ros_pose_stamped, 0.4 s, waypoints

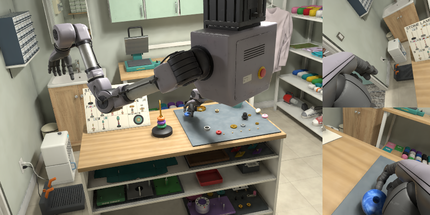R 624 -342 40, 10 35 -93, 92 -38 -4, 24, tips 15 19 108, 23 73 109, 5 43 69, -11 40 62, -27 37 56. L 593 424 535, 0 0 -100, -100 0 0, 96, tips 15 12 123, 26 -105 124, 5 -106 125, -16 -106 122, -40 -102 103. Base. Camera -663 881 901, 72 -56 -41, -64 -77 -8
right_pose: {position: {x: 0.6237, y: -0.3418, z: 0.0402}, orientation: {x: -0.818, y: -0.544, z: -0.144, w: 0.121}}
right_gripper: {position: 0.0242}
right_thumb: {thumb_x: 0.0153, thumb_y: 0.0192, thumb_z: 0.1080}
right_index: {index_x: 0.0233, index_y: 0.0732, index_z: 0.1092}
right_middle: {middle_x: 0.0050, middle_y: 0.0435, middle_z: 0.0694}
right_ring: {ring_x: -0.0114, ring_y: 0.0403, ring_z: 0.0618}
right_little: {little_x: -0.0271, little_y: 0.0374, little_z: 0.0564}
left_pose: {position: {x: 0.5925, y: 0.4244, z: 0.5350}, orientation: {x: 0.707, y: -0.707, z: 0.000, w: 0.000}}
left_gripper: {position: 0.0960}
left_thumb: {thumb_x: 0.0150, thumb_y: 0.0120, thumb_z: 0.1231}
left_index: {index_x: 0.0259, index_y: -0.1054, index_z: 0.1244}
left_middle: {middle_x: 0.0050, middle_y: -0.1062, middle_z: 0.1253}
left_ring: {ring_x: -0.0161, ring_y: -0.1064, ring_z: 0.1217}
left_little: {little_x: -0.0397, little_y: -0.1020, little_z: 0.1032}
base: {forward: 0.0000, left: 0.0000, turn_left: 0.000}

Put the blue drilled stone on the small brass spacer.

right_pose: {position: {x: 0.6262, y: -0.2669, z: 0.1187}, orientation: {x: -0.771, y: -0.607, z: -0.134, w: 0.137}}
right_gripper: {position: 0.0092}
right_thumb: {thumb_x: 0.0154, thumb_y: 0.0249, thumb_z: 0.1075}
right_index: {index_x: 0.0223, index_y: 0.0673, index_z: 0.1084}
right_middle: {middle_x: 0.0050, middle_y: 0.0435, middle_z: 0.0653}
right_ring: {ring_x: -0.0114, ring_y: 0.0413, ring_z: 0.0579}
right_little: {little_x: -0.0271, little_y: 0.0384, little_z: 0.0530}
left_pose: {position: {x: 0.5926, y: 0.4245, z: 0.5349}, orientation: {x: 0.707, y: -0.707, z: 0.000, w: 0.000}}
